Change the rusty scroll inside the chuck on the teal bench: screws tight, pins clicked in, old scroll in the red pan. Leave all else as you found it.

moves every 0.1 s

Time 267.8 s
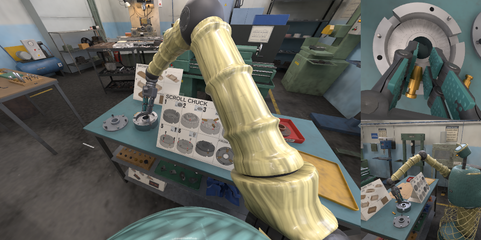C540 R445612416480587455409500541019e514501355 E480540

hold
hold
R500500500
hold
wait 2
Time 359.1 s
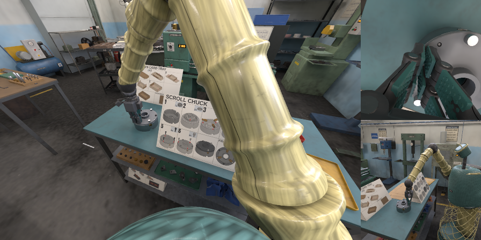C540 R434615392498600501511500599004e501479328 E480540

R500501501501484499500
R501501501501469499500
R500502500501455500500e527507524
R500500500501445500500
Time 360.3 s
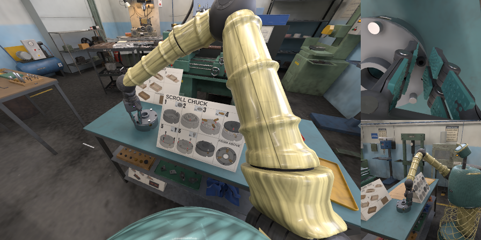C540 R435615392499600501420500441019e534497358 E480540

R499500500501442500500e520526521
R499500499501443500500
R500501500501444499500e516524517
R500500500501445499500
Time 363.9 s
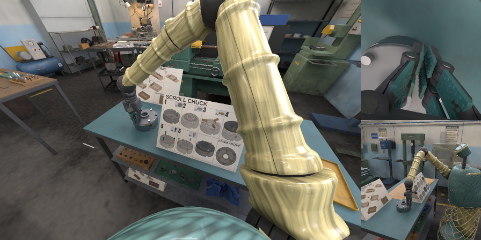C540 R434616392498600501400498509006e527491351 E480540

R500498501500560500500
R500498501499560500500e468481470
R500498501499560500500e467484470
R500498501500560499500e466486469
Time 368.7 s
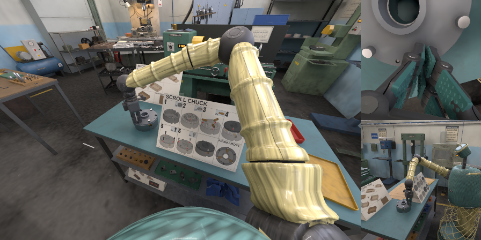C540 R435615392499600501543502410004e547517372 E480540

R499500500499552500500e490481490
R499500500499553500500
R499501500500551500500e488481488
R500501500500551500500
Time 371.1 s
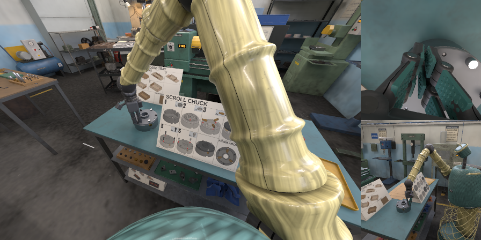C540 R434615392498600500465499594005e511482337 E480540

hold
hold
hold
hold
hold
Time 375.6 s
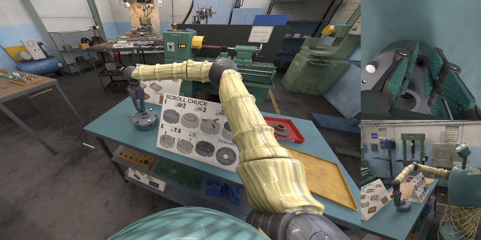C540 R432615423498600500577501564014e545542381 E480540

R500499500500532500500
R500500500499543500500e499491497
R500500500499548500500e498491497
R500500500499551500497
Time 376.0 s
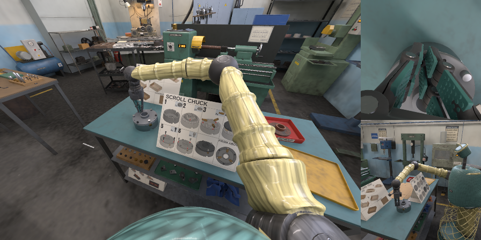C540 R432615423499600500599501514008e544539380 E480540

R500500500499552500500e497488496
R500500500499552500500e497490497
R500499500499553500500
R500499500499554500500e495486495
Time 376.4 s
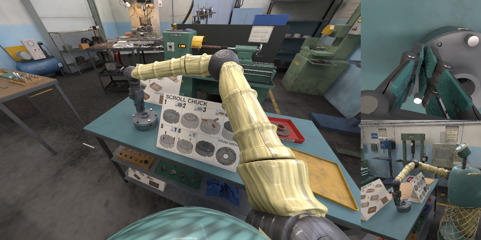C540 R432615423498600500573501432007e542534379 E480540

R500499500500554500500
R500499500499554500500e494486495
R500499500499553500500
R500500500499553500500e486474488
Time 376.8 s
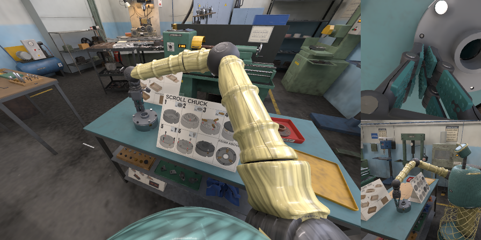C540 R432615423498600500512501401007e540528376 E480540

R500500500499553500500
R500500500499554499500
R500500500499554499500e486481489
R500500500499556500500
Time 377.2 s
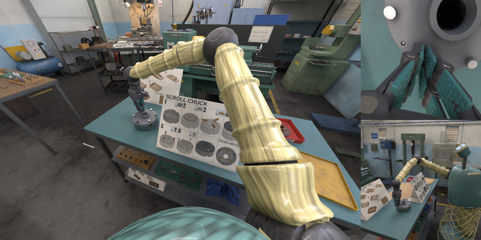C540 R432615423498600501436499423006e534517371 E480540

R500500500499556500500e486482488
R500500500499556500500
R500500500499556499500e483483487
R500500500499556499500
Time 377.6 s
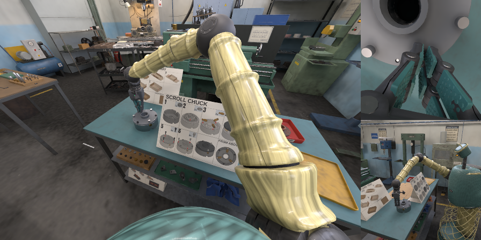C540 R432615423498600501400498507006e527510365 E480540

R500500500498557500500
R501500500499558500500e480484483
R501500500499558500500
R501500500499560500500e475485481
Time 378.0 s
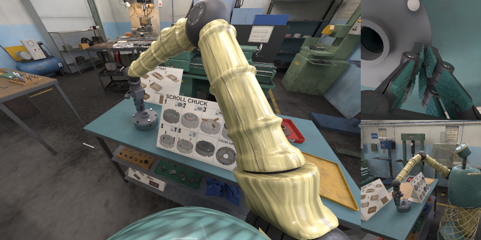C540 R432614423497600500441498580006e519502358 E480540

R501500500499559499500
R501500500499559499500e472487480
R501500500499554499500
R501500500499545499500
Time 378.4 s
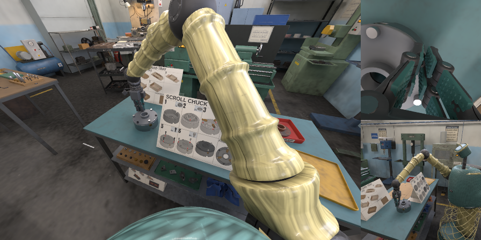C540 R432615423498600500520500598006e507497350 E480540

R501500500500522499513
R501500500501491499500e506502504
R501500500501466500500
R500500500500450500500
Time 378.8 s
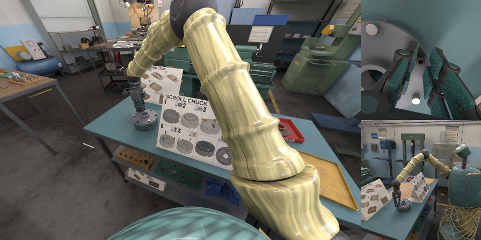C540 R432615423498600501498499600020e508497350 E480540

R499499499501442500500e526512520
R499499499501441500500
R500500500501441500500e526516521
R500500501501441500500
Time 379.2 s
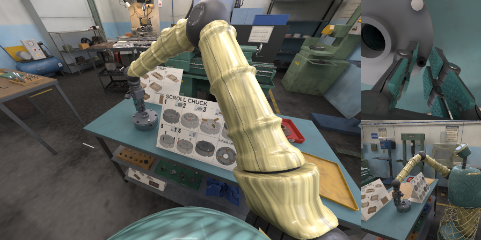C540 R432615423498600500422498562020e519503358 E480540

R499501500501441500500e523518519
R499500499501442500500
R500500499501444500500e519518515
R500500500501444500500
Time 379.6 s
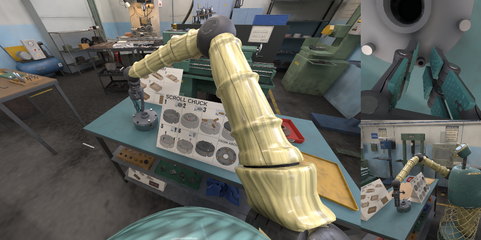C540 R432615423498600500402499481020e528510366 E480540

R500500500501444500500e516519514
R499499500501444500500
R500500500501444500500e514519512
R500500499501446500500
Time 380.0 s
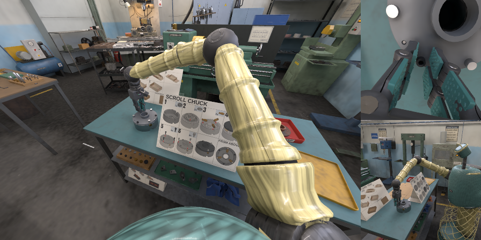C540 R432615423498600500440499420020e534518371 E480540

R500500500501445500500e511518510
R500500500501446500500
R500501500501446500500e509518509
R499501499501447500500
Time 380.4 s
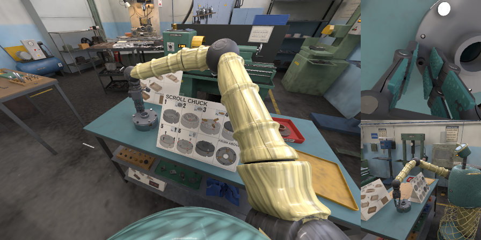C540 R432615423498600500526501403020e539525375 E480540

R499500500501446500500e507516507
R500499500501446500500
R500500500501447500500e507515506
R500500499502446500500
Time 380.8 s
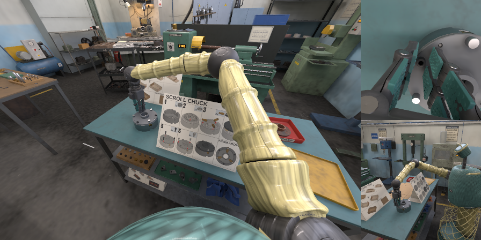C540 R432615423498600500588502452020e541532378 E480540

R500500500501446500500e506514505
R500500499501447500500
R499501500501448500500e504515505
R499500500501449500500
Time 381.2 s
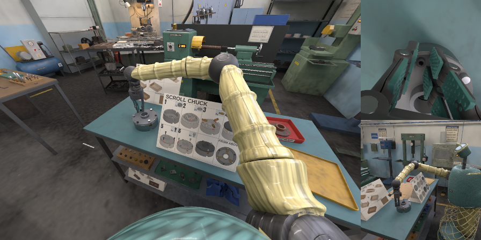C540 R432615423498600500596502529020e544537380 E480540

R500500500501455500500
R500499500501462500500e503507502
R500500499501477500500
hold
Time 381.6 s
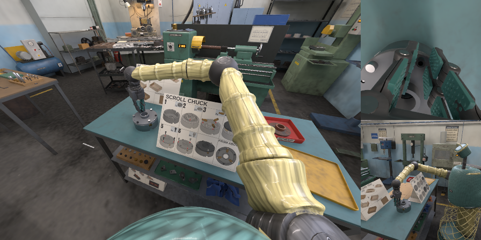C540 R432615423498600500574501568020e544540381 E480540

R500500500500499500500
hold
R500499500500502500488
R500500500500514500500
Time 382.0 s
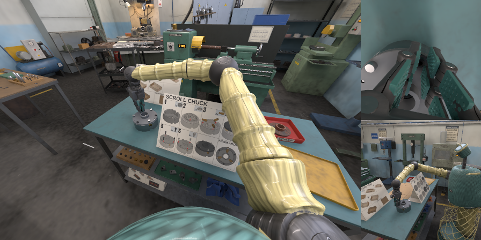C540 R432615423498600500575501566009e545540381 E480540

R500500499499528500500e498496499
R500500500499540500500
R500500500499548500500e497491497
R500500500499552500497
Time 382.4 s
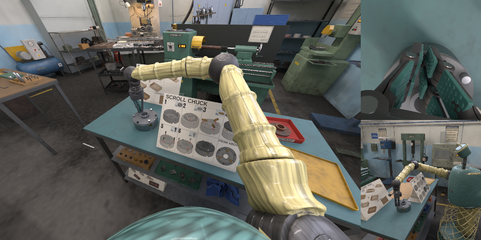C540 R432615423498600500600502509007e544537380 E480540

R500500500499552500500e496488496
R500500500499552500500
R500500500499552500500e494486495
R499500499499551499500e486472488
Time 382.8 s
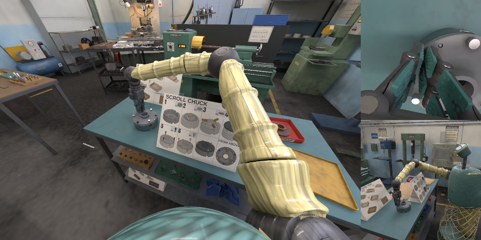C540 R432615423498600500578502437007e542532378 E480540

R500500500499553499500e478459481
R500500500499555499500
R500500500499554499500
R500500500499555500500
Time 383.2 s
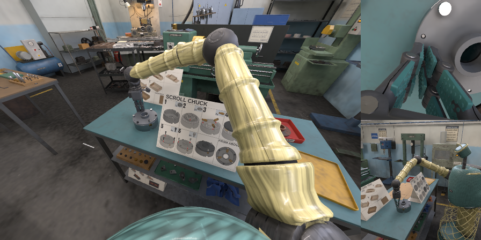C540 R432615423498600500507500400006e534518371 E480540

R500500500499555500500e486482488
R500500500499556499500
R500500500499557499500e483483487
R500500500499557499500
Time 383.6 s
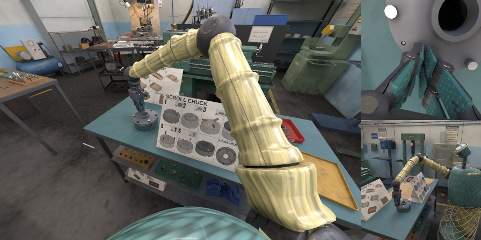C540 R432615423498600500430499428006e528510366 E480540

R500500500499557500500
R500500500499558500500e479483483
R501500500499559499500
R501500500499559499500e475485482
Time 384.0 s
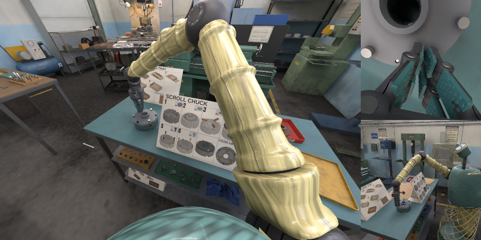C540 R432615423498600500400498496006e518502358 E480540

R501500500499560499500
R501500500499561499500
R501500500499560499500e471489479
R501500500499559499500
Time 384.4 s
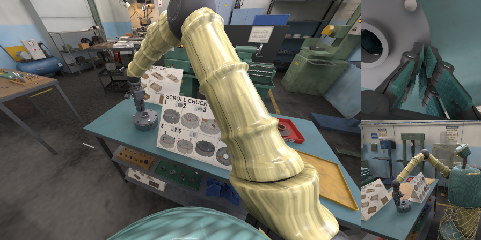C540 R432615423498600500435498576006e507497350 E480540

R501500500499554500500e477494483
R501500500499546499500e482497487
R501500500500525499513
R501500500500495499500
